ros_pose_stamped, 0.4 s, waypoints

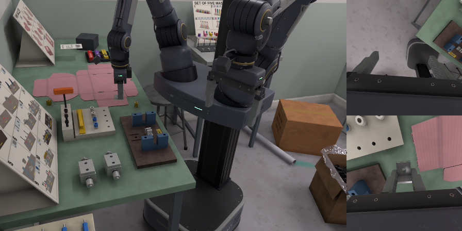R 323 -229 78, 0 0 -100, -63 -78 0, 29. L 433 317 287, 0 0 -100, 0 -100 0, 110. Base. Camera 993 593 633, -67 -53 -52, -66 75 7
right_pose: {position: {x: 0.3226, y: -0.2289, z: 0.0782}, orientation: {x: 0.943, y: -0.333, z: 0.001, w: 0.002}}
right_gripper: {position: 0.0294}
left_pose: {position: {x: 0.4329, y: 0.3175, z: 0.2872}, orientation: {x: 1.000, y: 0.000, z: -0.001, w: 0.001}}
left_gripper: {position: 0.1100}
base: {forward: 0.0000, left: 0.0000, turn_left: 0.000}

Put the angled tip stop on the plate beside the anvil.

right_pose: {position: {x: 0.3230, y: -0.2298, z: 0.1073}, orientation: {x: 0.943, y: -0.334, z: 0.000, w: 0.002}}
right_gripper: {position: 0.0002}
left_pose: {position: {x: 0.4334, y: 0.3174, z: 0.2870}, orientation: {x: 1.000, y: 0.000, z: -0.001, w: 0.000}}
base: {forward: 0.0004, left: 0.0005, turn_left: 0.001}
